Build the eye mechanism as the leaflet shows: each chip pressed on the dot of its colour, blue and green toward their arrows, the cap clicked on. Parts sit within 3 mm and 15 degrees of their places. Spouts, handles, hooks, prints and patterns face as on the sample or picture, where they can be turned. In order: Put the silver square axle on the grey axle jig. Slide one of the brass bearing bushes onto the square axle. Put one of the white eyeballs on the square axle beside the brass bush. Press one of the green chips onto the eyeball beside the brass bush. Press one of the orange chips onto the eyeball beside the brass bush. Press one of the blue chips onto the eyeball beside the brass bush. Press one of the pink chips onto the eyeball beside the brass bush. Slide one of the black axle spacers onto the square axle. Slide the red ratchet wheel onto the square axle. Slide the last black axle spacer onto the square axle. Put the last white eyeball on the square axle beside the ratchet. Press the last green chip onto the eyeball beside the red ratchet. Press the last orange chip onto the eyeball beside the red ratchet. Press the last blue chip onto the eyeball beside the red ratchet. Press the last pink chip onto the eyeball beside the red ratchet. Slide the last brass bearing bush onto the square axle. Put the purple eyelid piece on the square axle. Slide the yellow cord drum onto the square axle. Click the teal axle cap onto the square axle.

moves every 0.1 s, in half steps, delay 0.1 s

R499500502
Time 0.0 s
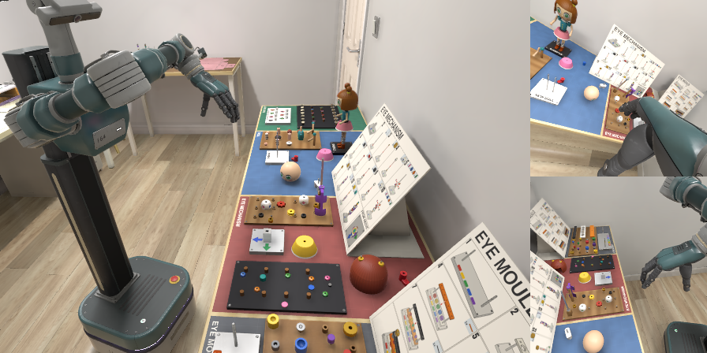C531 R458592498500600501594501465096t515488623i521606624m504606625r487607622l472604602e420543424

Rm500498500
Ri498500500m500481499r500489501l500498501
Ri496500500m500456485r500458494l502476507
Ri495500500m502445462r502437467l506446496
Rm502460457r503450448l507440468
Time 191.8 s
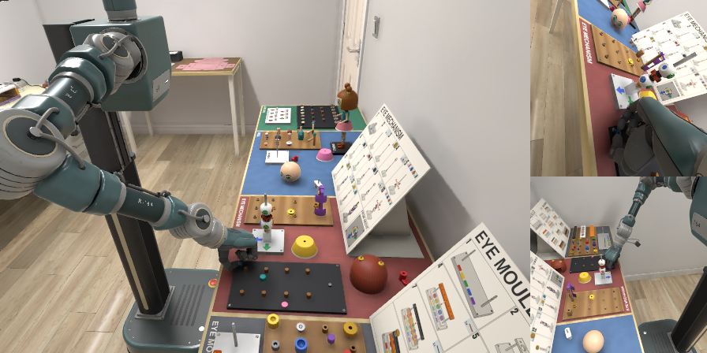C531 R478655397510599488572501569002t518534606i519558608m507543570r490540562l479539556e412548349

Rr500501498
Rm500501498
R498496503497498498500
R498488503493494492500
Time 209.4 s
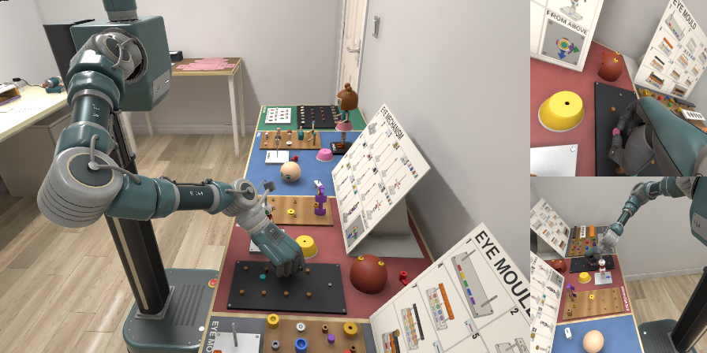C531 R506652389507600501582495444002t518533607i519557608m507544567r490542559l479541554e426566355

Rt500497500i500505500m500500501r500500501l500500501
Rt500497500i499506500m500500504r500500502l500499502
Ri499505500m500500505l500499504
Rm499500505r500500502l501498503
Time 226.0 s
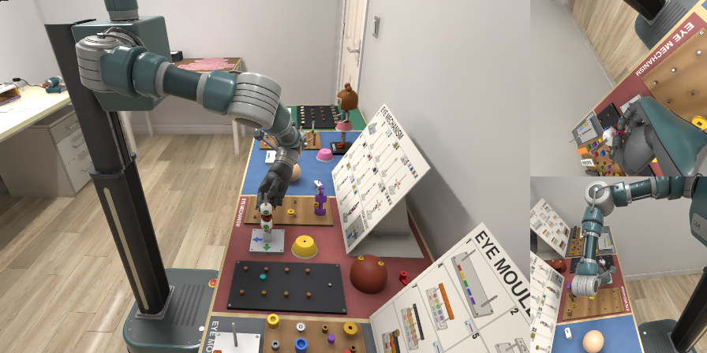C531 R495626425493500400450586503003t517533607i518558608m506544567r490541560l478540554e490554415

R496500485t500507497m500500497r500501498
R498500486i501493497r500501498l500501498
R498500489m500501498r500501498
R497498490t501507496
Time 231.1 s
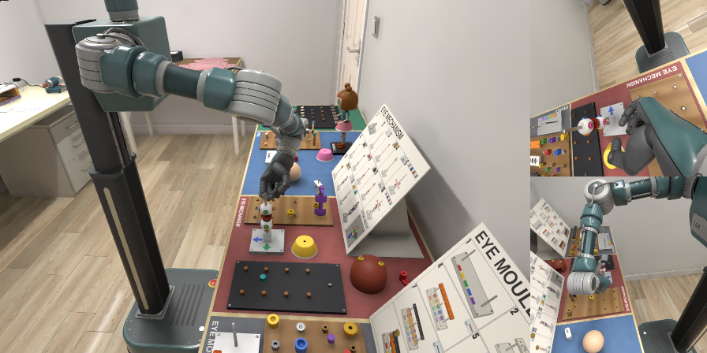C531 R504630438517542411425565517011t517529607i518566608m507544574r490540566l479539560e491553415

R526510535530480517500
R529508534530480517500
R530510533527480518500
R532510531527480518500
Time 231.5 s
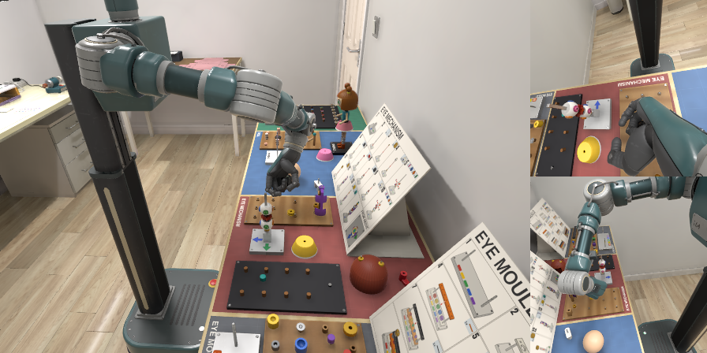C531 R510633445521562424415550517011t517529607i518566608m507544574r490540566l479539560e491553417

R534508531528480519500
R536506529530480517500
R535506526528480516500
R538506523527480518500
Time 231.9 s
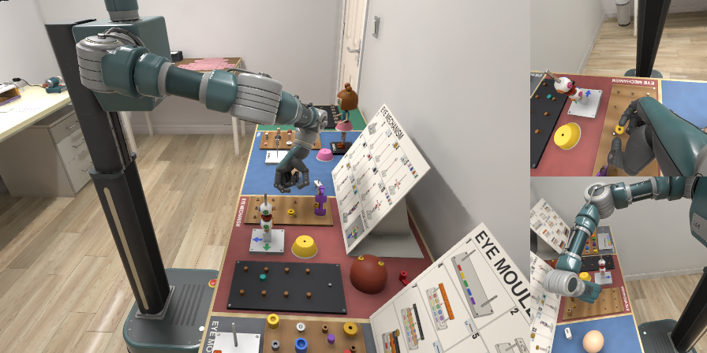C531 R517636451522577440408537515011t517529607i518566608m507544574r490540566l479539560e491555419

R538506519528480519500
R536506515530480517500
R532510511528480516500
R527516508527480518500
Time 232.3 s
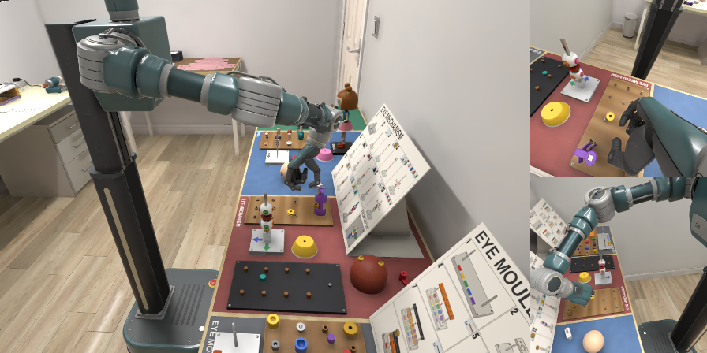C531 R525638455518590460403522507011t517529607i518566608m507544574r490540566l479539560e491558422

R526520505528480519500
R522524501530480517500
R517530500528480516500
R512534497528482516500
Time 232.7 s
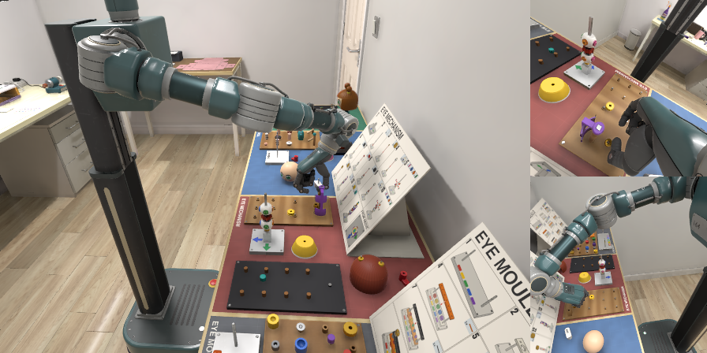C531 R530644456508598484400507495011t517529607i518566608m507544574r490540566l479539560e490564428

R507532500525484514500
R503528500519486512500
R500518500512490507500
R497508500
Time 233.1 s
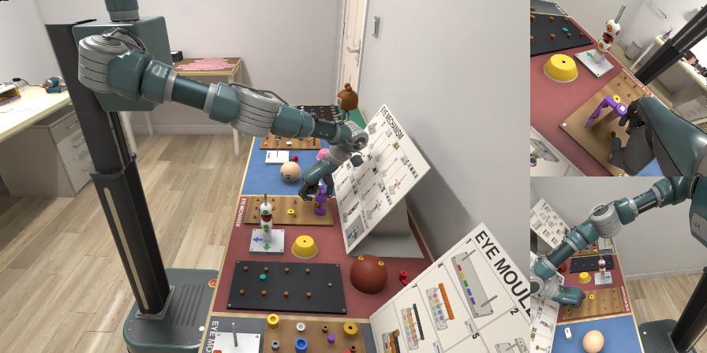C531 R532650457500600499401500487011t517529607i518566608m507544574r490540566l479539560e488569437

R496500499
R494498501500500500500
hold
R496498502
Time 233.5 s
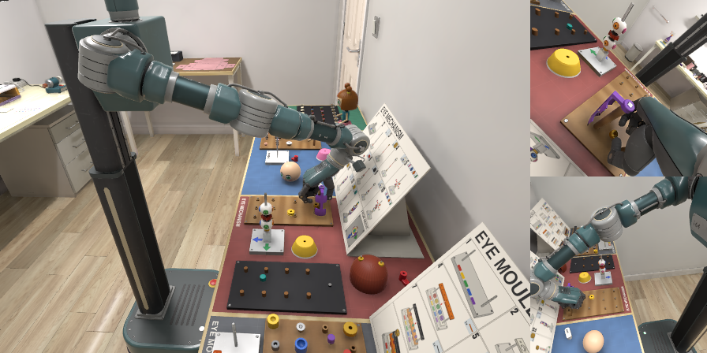C531 R532650457499600501401499486011t517529607i518566608m507544574r490540566l479539560e488569437

hold
hold
R494506501
R494512501
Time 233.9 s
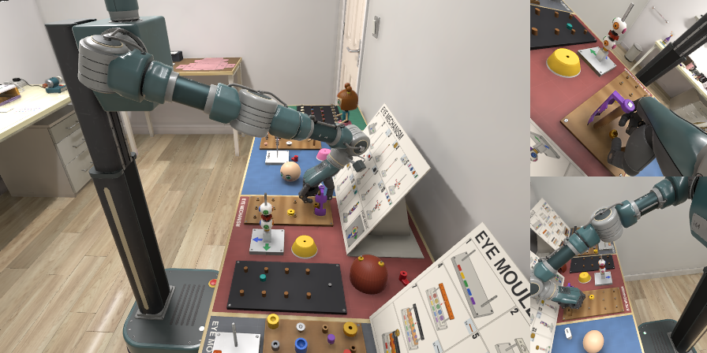C531 R532651457499600501401499486011t517529607i518566608m507544574r490540566l479539560e488569438

R496516502
R494514501e488518563
R492510504500498500500e488510546
R490508503e494502515
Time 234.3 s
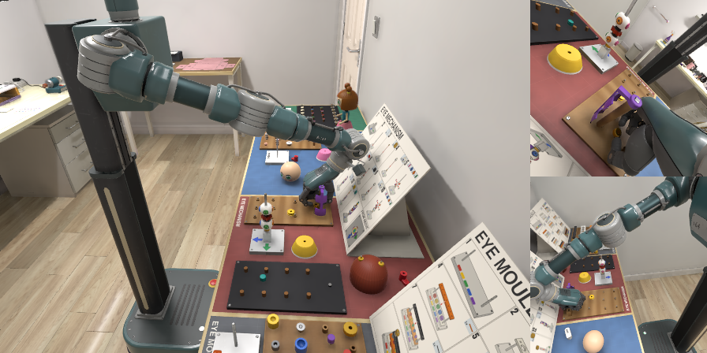C531 R531654457499600501401499486011t517529607i518566608m507544574r490540566l479539560e485572448

R494502498498500499500e502496497
R494500495
hold
hold
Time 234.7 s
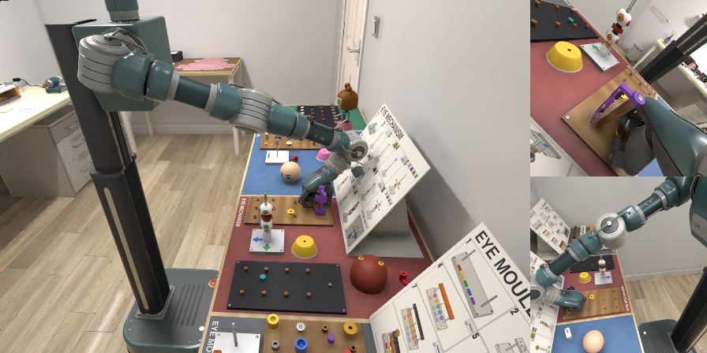C531 R531655457499600501401499486011t517529607i518565608m507544574r490540566l479539560e486572447

hold
Rt500501500i500499500
R494498501t500505500i500495500
hold
Ri500495500
R494498501i500495500
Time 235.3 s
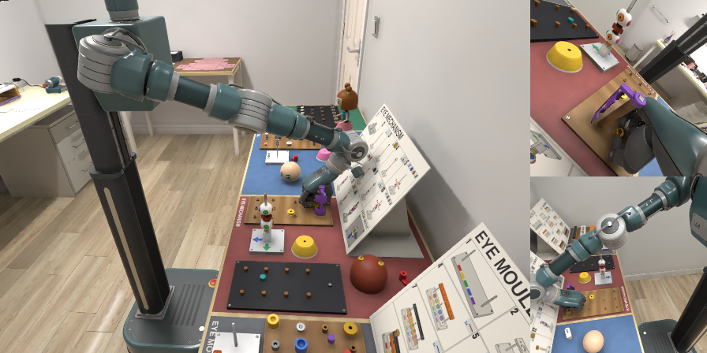C531 R531655457499600501401499486005t517533607i518561608m507544574r490540566l479539560e485572448

Rt500498499i500499499
Rt501501498i501498498m500500499r500500498l500501499
Rt501504497i501497497m500500497r500500497l501500497
Ri501497499l501501497
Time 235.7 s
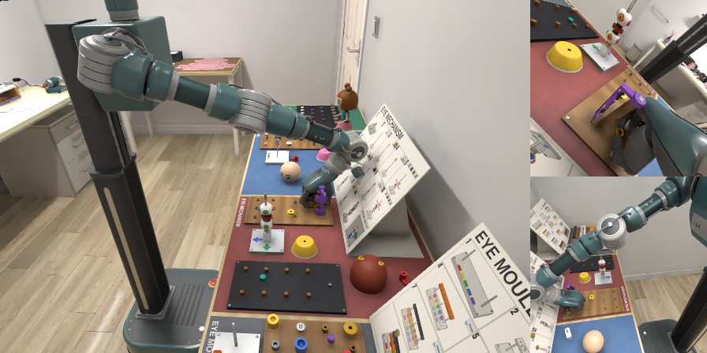C531 R531655457499600501401499486004t518533605i519560607m507544573r490540564l479539558e485572448

Rt500504499i500495499m500500497r500500497
Rm500500497r500500497l501500498
Rt500504499m500500497l500500498
Rt500505498i501495498m500500497r500500497l500500498
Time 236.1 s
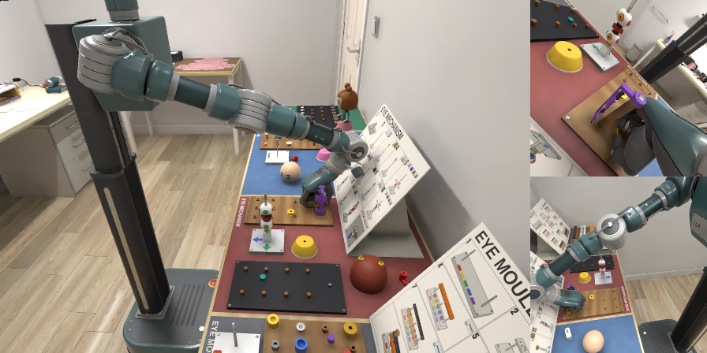C531 R531655457499600501401499486003t518533606i518559607m507544569r491540561l479539556e485572448

Rm500500497l500500498
Ri501494498m500500497r499501497l500501498
hold
Rm500500497l500501498
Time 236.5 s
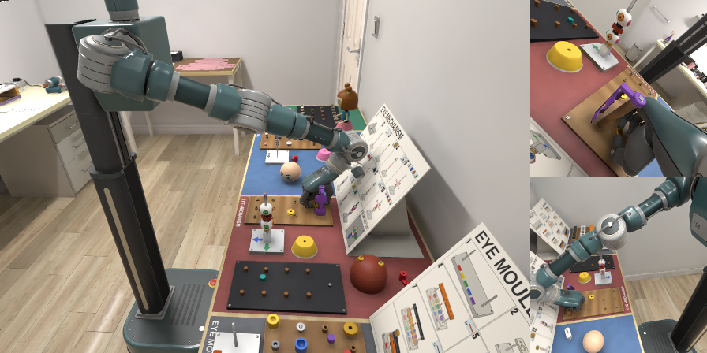C531 R531655457499600501401499486003t517534606i518559608m507544565r490541558l479540553e485572448

hold
Rm500501498r500501499l500501499
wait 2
Rr500501499l500500499
hold
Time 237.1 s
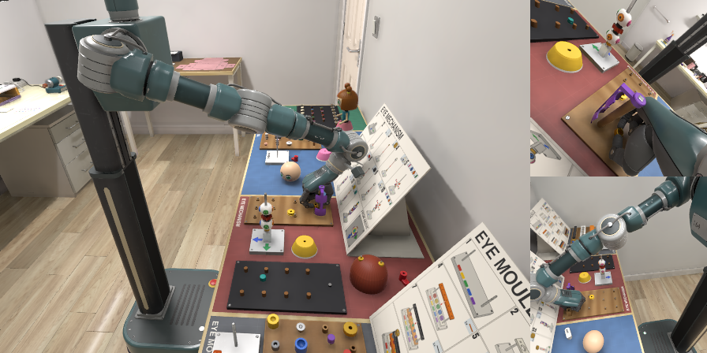C531 R531655457499600500401499486003t517534606i518559608m507545562r490542556l478542551e485572448

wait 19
Rt501504499i501494497r500501500
hold
hold
hold
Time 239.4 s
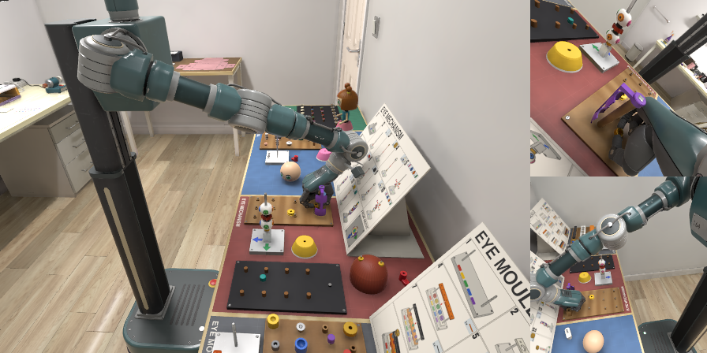C531 R531655457499600501401499486004t518533606i518559608m507545562r490543556l478542551e485572448

hold
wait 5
R494480501
R494460501500498500500
R495432494500496500500
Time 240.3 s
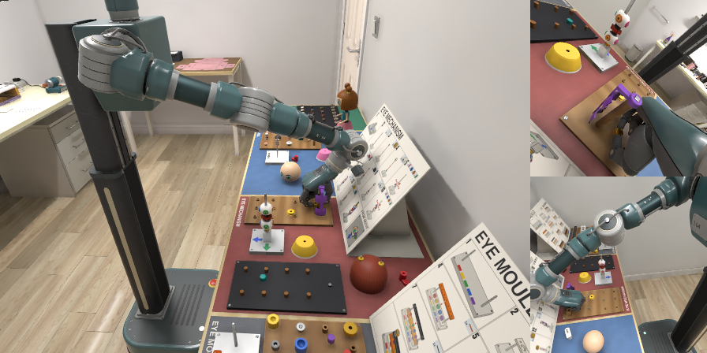C531 R531650457499600500401499485004t518533607i518559608m507545562r490543556l478542551e489566440

R489414494500494500500
R484398491500492500500
R478398486500490500500
R471402478499488502500
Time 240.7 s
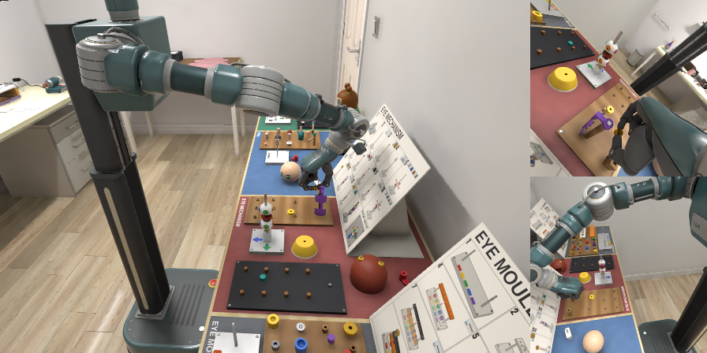C531 R529632454500600500402500480004t518533607i518559608m507545562r490543556l478542551e493549423

R462406471499488502500
R454414465500486503500
R444422458500486503500
R436436452499486502500e472442427
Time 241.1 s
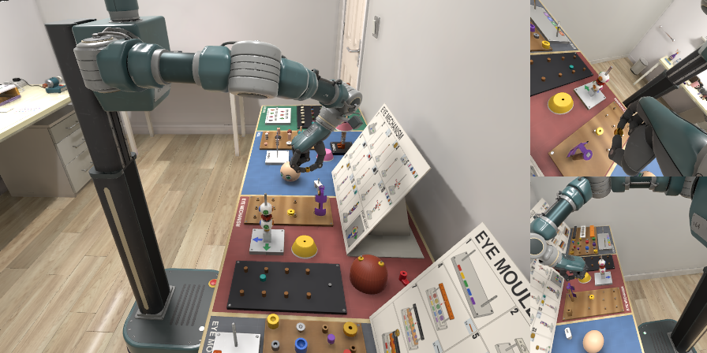C531 R520614447499600500405499470004t518533607i518559608m507545562r490543556l478542551e490535407

R429450444499488502500
R427470438499490502500
R427490430500492503500
R430508427499494502500e452492424
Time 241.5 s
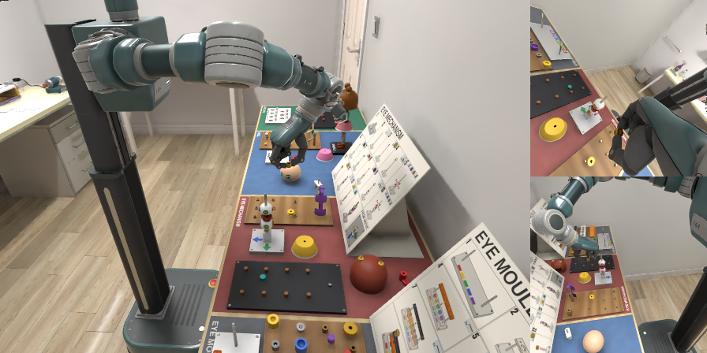C531 R506607433500600499407499463004t518533607i518559608m507545562r490543556l478542551e481527389

R434522428500494500500e452496431
R446528439
R461530456
R478522476499498502500
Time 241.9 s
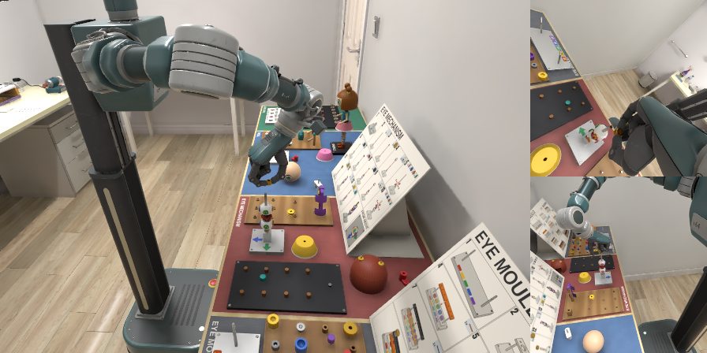C531 R494613419500600500408500460004t518533607i518559608m507545562r490543556l478542551e472528377

R490510493
hold
hold
hold
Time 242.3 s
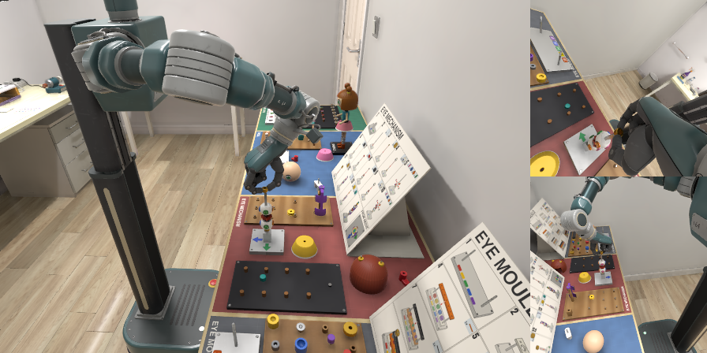C531 R493614419499600499409499459004t518533607i518559608m507545562r490543556l478542551e472529377

R499502502
R500504500
R499506502
R499508502
R498508503
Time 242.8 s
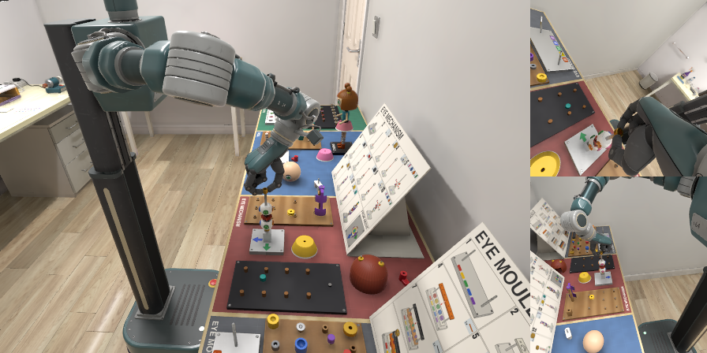C531 R494615418499600499409499459004t518533607i518559608m507545562r490543556l478542551e472529377

R498508503
hold
R499502502
hold
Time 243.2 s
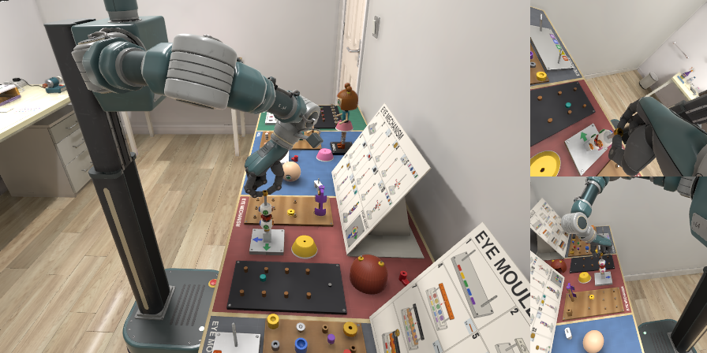C531 R494617419499600499409499459004t518533607i518559608m507545562r490543556l478542551e472530377

hold
R498500503
R498508503495500496500
R498518503489500494500
R499528504483500492500
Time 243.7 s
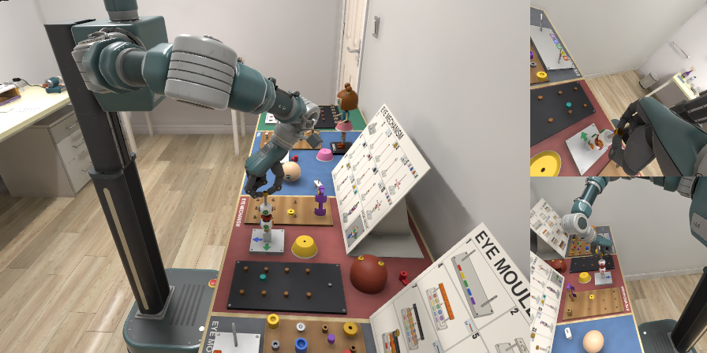C531 R494618418501600497409499459004t518533607i518559608m507545562r490543556l478542551e473531378

R499530504482500491500e522506527
R498524503485500494500
R497516500489500494500
R497510500
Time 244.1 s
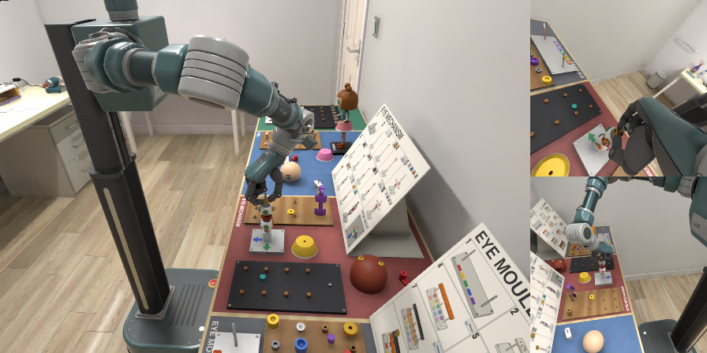C531 R494624418506599485409499459004t518533607i518559608m507545562r490543556l478542551e477532383

hold
hold
hold
R498498503t500502499i501497498
Rt500500499i500499500
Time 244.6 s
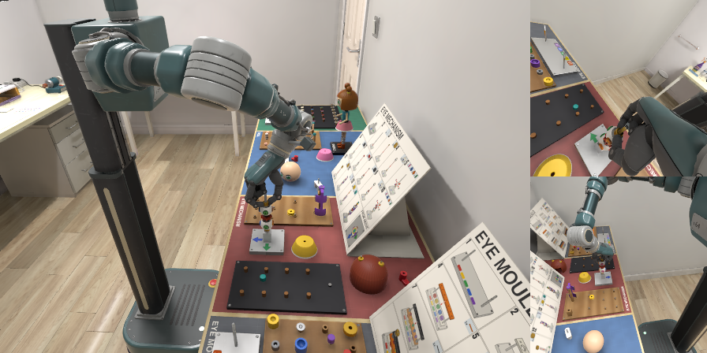C531 R494624418506599484409500459004t518533607i518559608m507545562r490543556l478542551e477532383

R498498503t500499500i500501500
Rt500498500i500502500
Rt500497500i500502499
Rt500497500i500503500
